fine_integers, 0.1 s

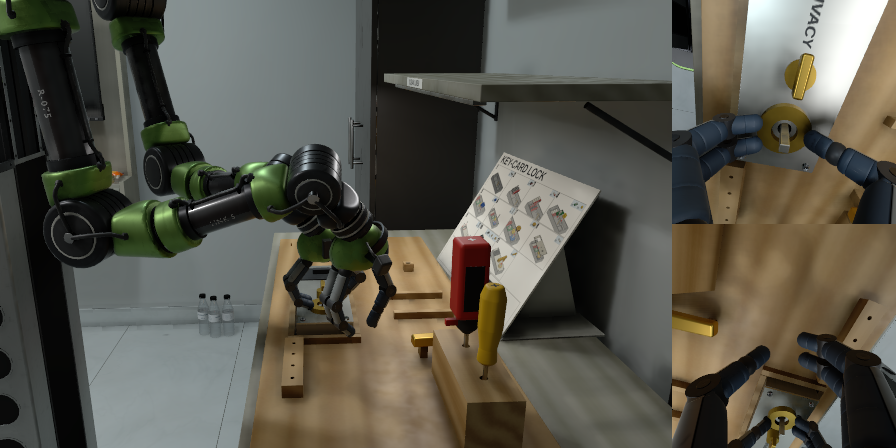R 515 -273 93, 0 0 -100, -91 -42 0, 28, tips 0 -23 145, 12 22 147, -12 22 146. L 467 -127 55, 0 1 -100, 99 14 0, 37, tips 0 27 129, 12 -27 131, -12 -27 131. Base. Camera 439 -1056 465, 5 96 -27, 100 -5 0
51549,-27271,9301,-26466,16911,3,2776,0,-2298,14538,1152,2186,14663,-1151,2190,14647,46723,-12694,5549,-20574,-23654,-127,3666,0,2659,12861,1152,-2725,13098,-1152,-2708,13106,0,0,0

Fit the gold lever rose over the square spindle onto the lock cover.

51545,-27273,9302,-26469,16911,-8,2818,0,-2292,14563,1152,2266,14667,-1151,2226,14657,46720,-12708,5269,-20581,-23666,-118,2169,0,1491,12375,1151,-1805,12765,-1152,-1788,12781,2,7,5
